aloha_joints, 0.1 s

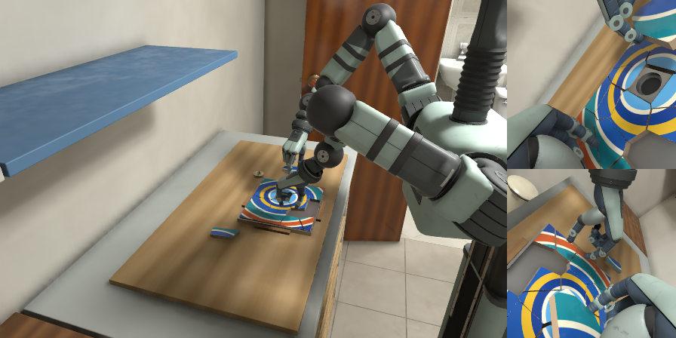R joints 157 31 -19 125 -20 -22 -86, 399 -262 104, 0 0 -100, 46 89 0, 27, tips 13 12 104, 12 66 105, 6 38 53, -9 36 47. L joints 117 -13 70 106 68 18 15, 405 -115 72, 0 0 -100, -97 25 0, 19, tips 13 -17 105, 13 -62 105, 5 -36 62, -8 -34 55. Torso joints 721. Base. Camera 370 782 639, 13 -88 -46, -99 -15 0
[2.034, -0.229, 1.224, 1.857, 1.179, 0.318, 0.269, 0.24, 0.013, -0.017, 0.105, 0.013, -0.062, 0.105, 0.005, -0.036, 0.062, -0.008, -0.034, 0.055, 2.732, 0.543, -0.327, 2.173, -0.344, -0.389, -1.502, 0.33, 0.013, 0.012, 0.104, 0.012, 0.066, 0.105, 0.006, 0.038, 0.053, -0.009, 0.036, 0.047, 0.721, 0.000, 0.000, 0.000]

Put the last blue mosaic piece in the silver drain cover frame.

[2.005, -0.112, 1.174, 1.805, 1.095, 0.325, 0.090, 0.44, 0.013, -0.005, 0.105, 0.012, -0.074, 0.105, 0.004, -0.036, 0.062, -0.008, -0.034, 0.055, 2.668, 0.499, -0.257, 2.183, -0.350, -0.388, -1.557, 0.14, 0.014, 0.027, 0.102, 0.014, 0.050, 0.102, 0.006, 0.037, 0.053, -0.009, 0.036, 0.047, 0.719, 0.000, 0.000, 0.000]
